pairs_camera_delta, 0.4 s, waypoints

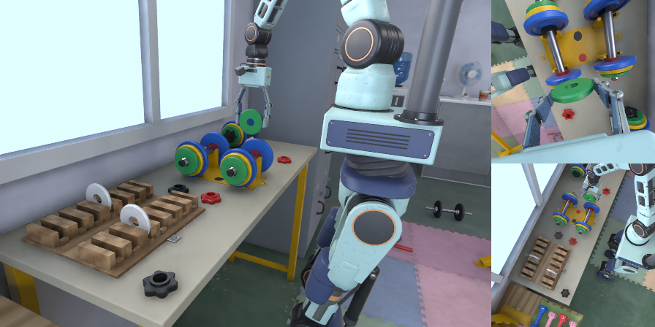R 22 -150 1074, -6 95 31, -91 -18 36, 88. Base. Camera 377, 5 -95 -31

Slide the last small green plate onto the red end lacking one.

position x=+52 y=+21 z=+67 rotation rx=-0.2 ry=+0.2 rz=-0.7 grip=-12 | base forward=+0 left=+0 turn_left=+0.0
